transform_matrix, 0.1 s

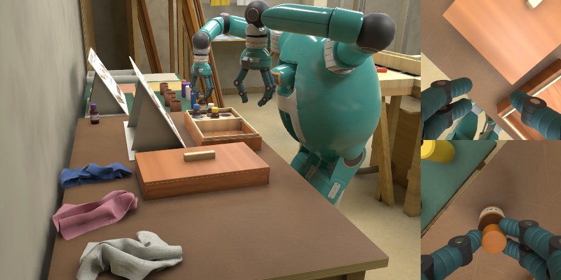R 410 -251 78, 0 -1 -100, -72 69 -1, 14, tips 0 -15 146, 12 16 147, -12 16 147. L 385 339 211, 1 -1 -100, 72 -70 1, 37, tips 0 28 146, 12 -26 147, -12 -26 147. Base. Camera 779 1414 502, -22 -91 -34, -97 24 0
right matrix: -0.690 -0.723 0.003 0.410 -0.723 0.690 -0.007 -0.251 0.003 -0.007 -1.000 0.078; gripper: 0.014; thumb: 0.000 -0.015 0.146; index: 0.012 0.016 0.147; middle: -0.012 0.016 0.147
left matrix: 0.697 0.717 0.006 0.385 0.717 -0.697 -0.008 0.339 -0.001 0.010 -1.000 0.211; gripper: 0.037; thumb: 0.000 0.028 0.146; index: 0.012 -0.026 0.147; middle: -0.012 -0.026 0.147
base: 0.000 0.000 0.000

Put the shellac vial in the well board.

right matrix: -0.690 -0.723 0.003 0.410 -0.723 0.690 -0.007 -0.251 0.003 -0.007 -1.000 0.082; gripper: 0.000; thumb: 0.000 -0.003 0.141; index: 0.012 0.008 0.144; middle: -0.012 0.006 0.144
left index: 0.012 -0.026 0.146
